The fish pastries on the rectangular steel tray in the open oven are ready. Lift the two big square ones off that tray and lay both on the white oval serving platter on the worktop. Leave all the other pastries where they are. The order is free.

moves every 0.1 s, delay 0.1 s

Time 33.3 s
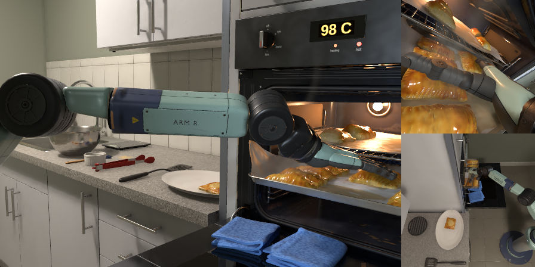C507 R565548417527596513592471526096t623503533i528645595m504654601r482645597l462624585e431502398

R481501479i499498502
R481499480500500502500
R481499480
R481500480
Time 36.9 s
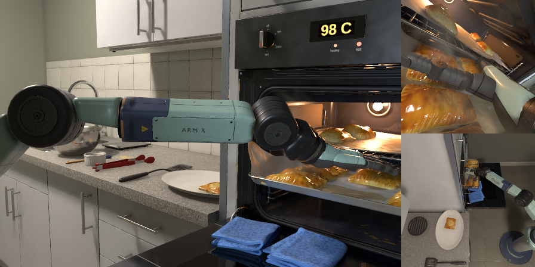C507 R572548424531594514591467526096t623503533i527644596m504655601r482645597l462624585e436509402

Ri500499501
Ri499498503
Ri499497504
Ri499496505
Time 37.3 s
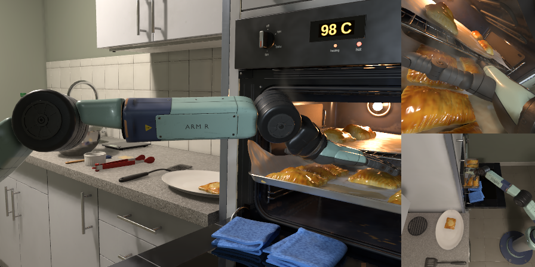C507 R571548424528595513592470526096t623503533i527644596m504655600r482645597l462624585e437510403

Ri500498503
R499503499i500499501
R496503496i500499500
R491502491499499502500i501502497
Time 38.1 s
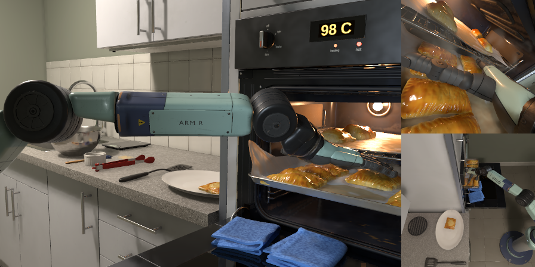C507 R567547421526596512592471526096t623503533i527647593m505656599r482645597l462624585e434505401

Ri500498502
Ri500497503
R500500500500500501500i500501499
R500501500i500502497
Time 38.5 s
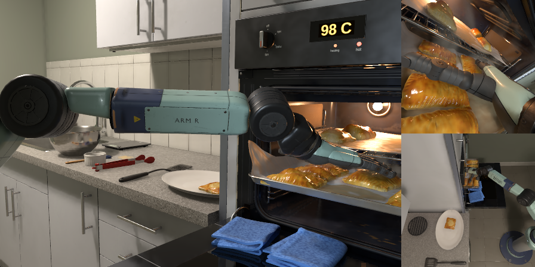C507 R567547420526596512592472526096t623503533i527645596m505655600r482645597l462624585e433504401

hold
Ri500501498
hold
Ri500502497
hold
R497501497500498501500
R494501491500496501500e497496495
R490501486500494501500e495492489
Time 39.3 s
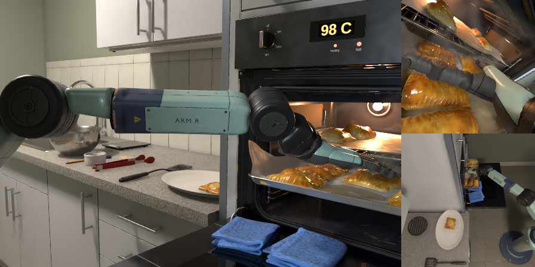C507 R566547420526596512592472527096t623503533i527645595m505656599r482645597l462624585e433504400

R488501482500492501500
R487501480500492501500
R487501480500492500500
R486501479500492500500
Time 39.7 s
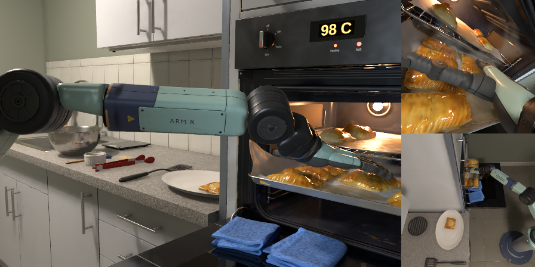C507 R563548414524596514590472534096t623503533i527645595m505656599r482645597l462624585e431501394

R486501479500492500500
R486501479500492501500
R487501480500493501500
R490497484500495500500
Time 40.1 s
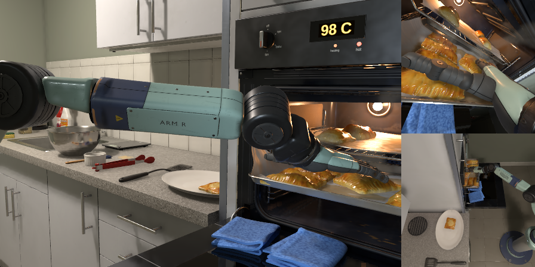C507 R558548408523596516586472542096t623503533i527645595m505656599r482645597l462624585e429498388

R494490491501497499500
R496480496502499497500
R496471498503500495500
R496468498503500494500
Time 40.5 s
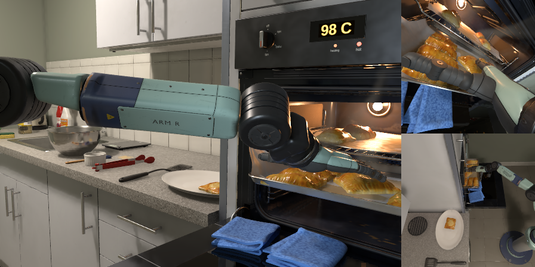C507 R556544405524595518584470545096t623503533i527645595m504653602r482645597l462624585e427496385

R496472499503500494500
R497480500503500495500
hold
hold
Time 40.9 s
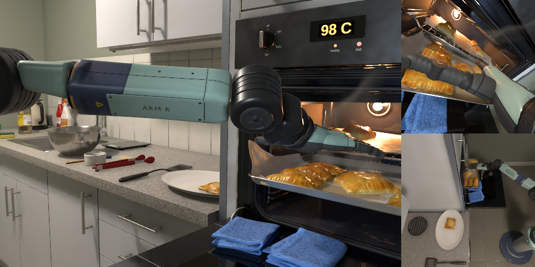C507 R555536405530593521582463544096t623503533i527645595m504653602r482645597l462624585e423493384

hold
hold
R500499500497498499500t495492519i494488513m499472520r501472519l504476517
R500498501495496498500t478483549i489464527m499420518r505421517l513434513
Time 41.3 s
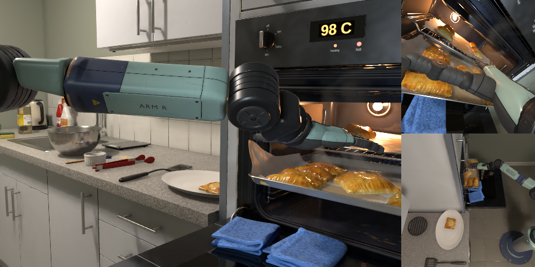C507 R555535405531593522582462544096t622501536i526643598m504649607r482640602l463620589e423493384

R501496502491493495500t452480570i490466525m501396482r507400480l516419481
R502494502488490494500t423488567i494476514m503421453r506425452l509442461
R502492503486488492500t417501544i498489505l507479463
R503492503484487492500l505498487
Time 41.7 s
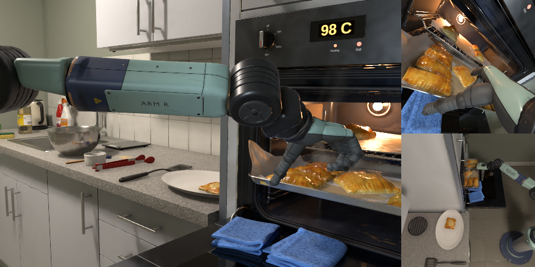C507 R556534405534593514575464555080t548482617i516609622m506544580r490540574l477539565e424493384

R502493503484486492500m500499494r501499493l502500494
R502493503484486492500t491502501m500500498r500501496l501500497
R502493503484486492500t493501500r500501497
R502493503484486492500
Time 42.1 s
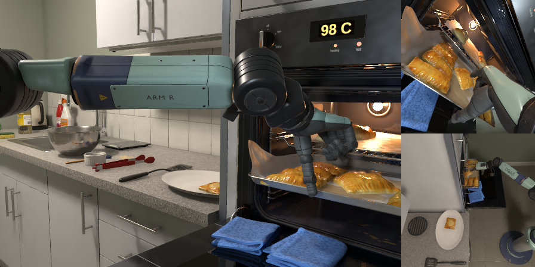C507 R557531406541591504563469571072t519487623i515606624m506544574r490540566l479539560e425495384

R503493503484486491500
R502493503484486491500t499500500
R502493503484487491500
R502493503484487492500
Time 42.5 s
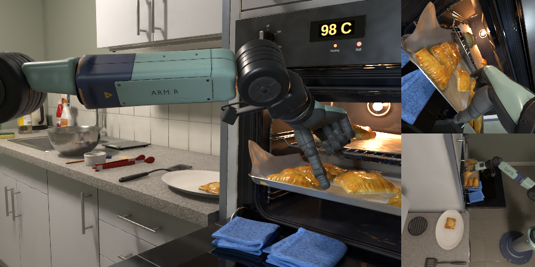C507 R558529406550587495548477584072t515488623i515606624m506544574r490540566l479539560e426496385

R502493503484486492500
R502493503484486492500
R502494503484486492500
R502494502485487492500
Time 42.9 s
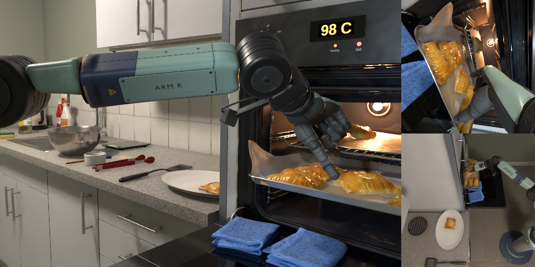C507 R559527407558580488534489594072t515488623i515606624m506544574r490540566l479539560e427497386

R502495502487490493500
R501496501490492495500
hold
hold
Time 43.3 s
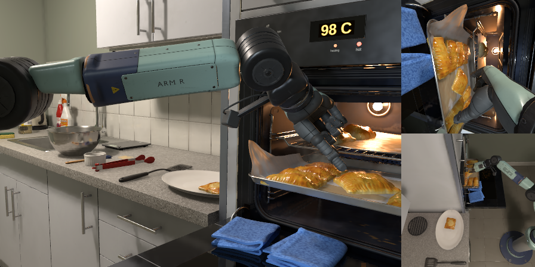C507 R559525407564575485524499597072t515488623i515606624m506544574r490540566l479539560e428498386

hold
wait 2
R507502504499498497500
R515505508499496494500
R526509515498494491500
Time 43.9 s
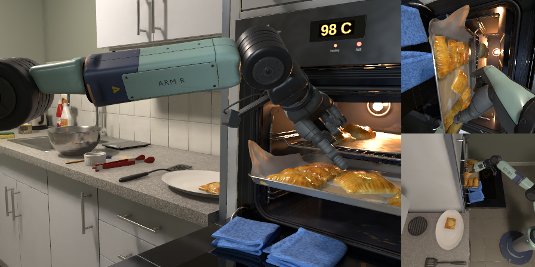C507 R560525408566574485522500597072t515488623i515606624m506544574r490540566l479539560e429499386

R533513519498492488500
R534517521498493489500
R530521520499494491500
R523522517
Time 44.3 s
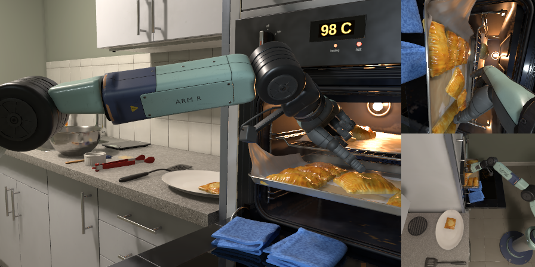C507 R570529413574566489515500599072t515488623i515606624m506544574r490540566l479539560e437510388

R516522515
R511520512
R507519508
R505517505
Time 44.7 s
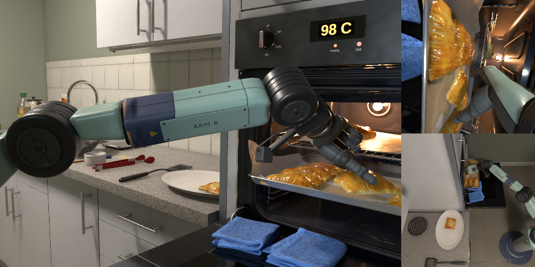C507 R575535418577563490513500599072t515488623i515606624m506544574r490540566l479539560e441517390

R503515504
R502510503
hold
hold
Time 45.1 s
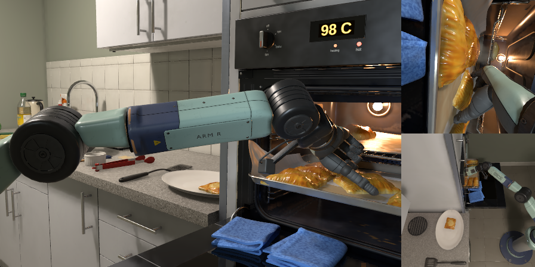C507 R576540419577563490513500599072t515488623i515606624m506544574r490540566l479539560e442517391

hold
hold
Rt500513502i500493502
Rt500518502i500488502
Rt500517501
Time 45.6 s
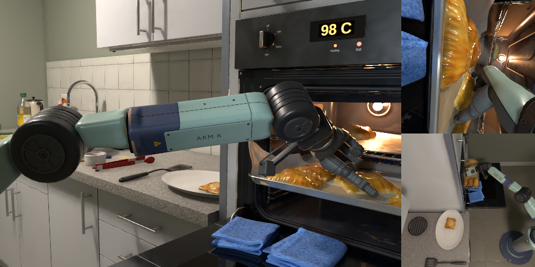C507 R577540419577563490513500599064t515494624i515603625m506544574r490540566l479539560e442517391

Rt500505500i500487500
Rt500505500i500494501
Rt500510501i500487502m500500498r500500498l500500498
Rt500515501i500485503m500500497r500500497l501500497
Rm500500497
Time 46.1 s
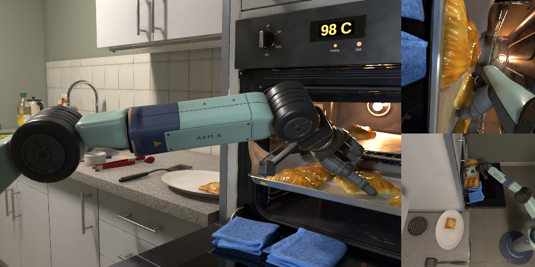C507 R577540419577563490513500599058t515499624i515599624m506544573r490540565l478539559e442517391

Ri501485502m500500497r500500497l501501497
Rm500500497r500500497
Rm500500497l501500498
Rm500500497r500500497l500500498
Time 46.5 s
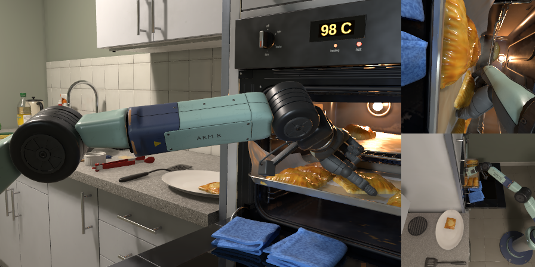C507 R576540419577563490513500599057t515499624i515598625m506544569r490540562l479540555e442517391

Rm500500497l500500498
R500499499m500500497r500501497l500500498
R498494498m500500497r500501497l500501498
R496487495m500500497
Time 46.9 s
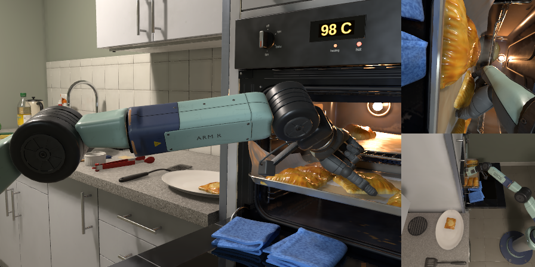C507 R576540419577563490513500599057t515499624i515598625m506544566r490540559l479540553e442517390

R492478492m500501498r500501498
R488470489l500501499
R483464487m500501499r500501499
R481462486r499502499
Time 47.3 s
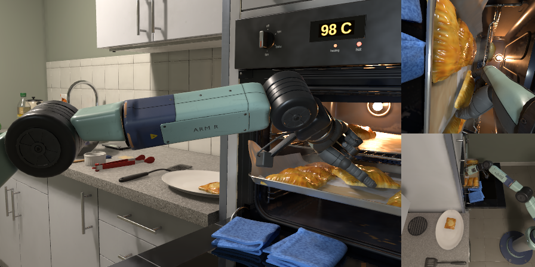C507 R574533417577563490513500599058t515499624i515598625m506545563r490541556l478541551e439512389

R483466488
R487474490
R492484494
hold
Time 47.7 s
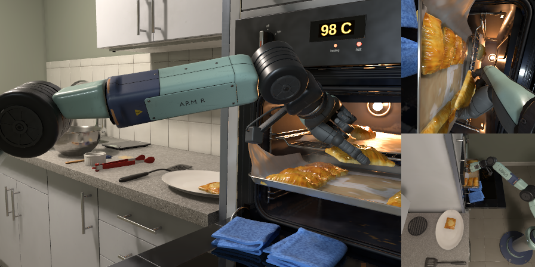C507 R569523413577563490513500599058t515499624i515598625m506545563r490543556l478542551e435506387

hold
hold
R498500500
R490499501
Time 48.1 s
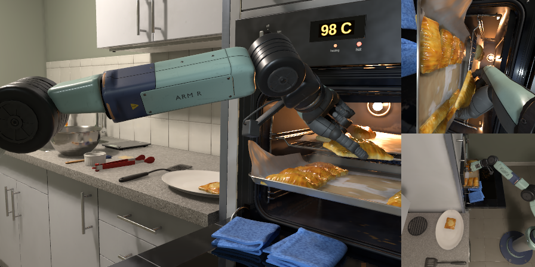C507 R568522413577563490513500599058t515499624i515598625m506545563r490543556l478542551e434505387

R479499503500501500500
R462498506500502500500
R447499509500504500500
R435499510500504500500e430438500
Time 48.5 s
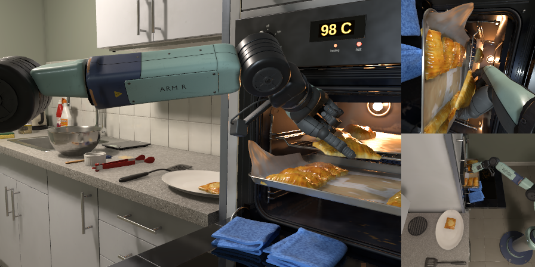C507 R559522414577563489514499599058t515499624i515598625m506545563r490543556l478542551e423493385

R428499512499505500500e426443503
R426500515499505500500e427451507
R427501519499506501500
R429502526500506501500
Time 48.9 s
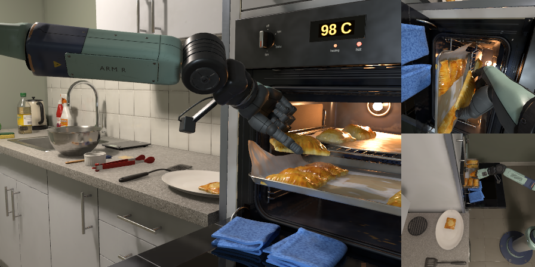C507 R537521418577562484520500598058t515499624i515598625m506545563r490543556l478542551e401476386

R432503532500506501500
R435504538500506501500
R439505544500506501500
R442505548500507501500
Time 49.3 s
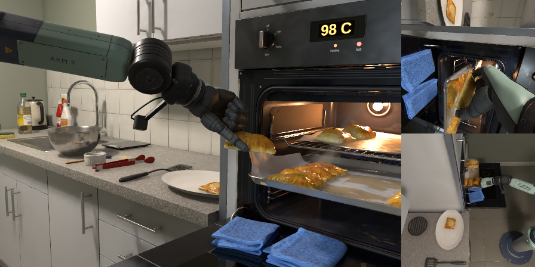C507 R517522429575563480526500596058t515499624i515598625m506545563r490543556l478542551e382469391

R445506551500507500500
R448506552500507500500
R451506553500507500500
R454507554500507500500
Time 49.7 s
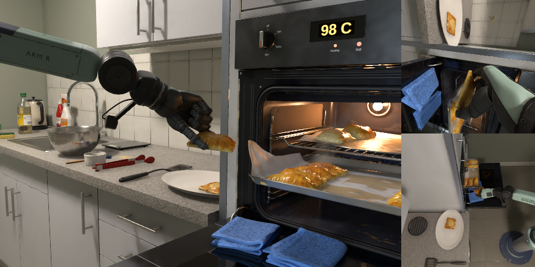C507 R500524445573563474533501594058t515499624i515598625m506545563r490543556l478542551e370466396

R456508556500507500500
R460510559501508500500
R463512563501508500500
R469515566501509500500
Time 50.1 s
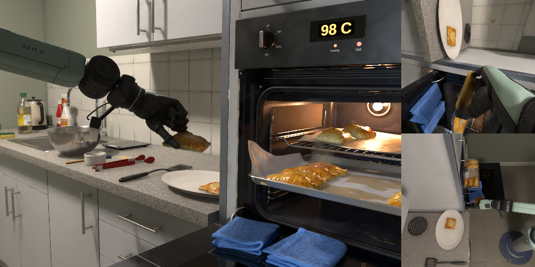C507 R487528462570563468541501591058t515499624i515598625m506545563r490543556l478542551e366466401

R474518569500509499500
R480521570500509499500
R486523571500509499500
R492526571500509500500
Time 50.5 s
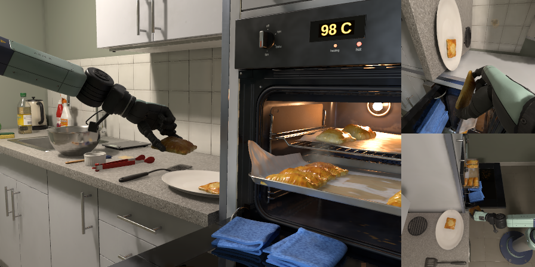C507 R480534484567563461549500587058t515499624i515598625m506545563r490543556l478542551e369469414

R498528571500509500500
R504530570500509500500
R508531569500509500500
R511532568501508499500
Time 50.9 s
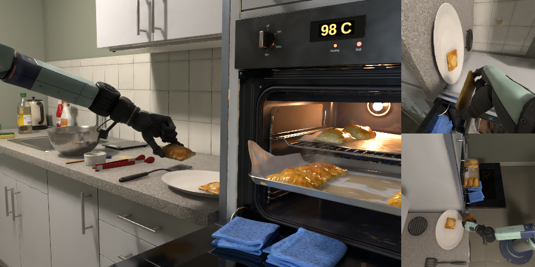C507 R481542505563563455558501581058t515499624i515598625m506545563r490543556l478542551e375478435

R512532568500508499500
R512532566501508499500
R512531564500507500500
R510527554500506500500
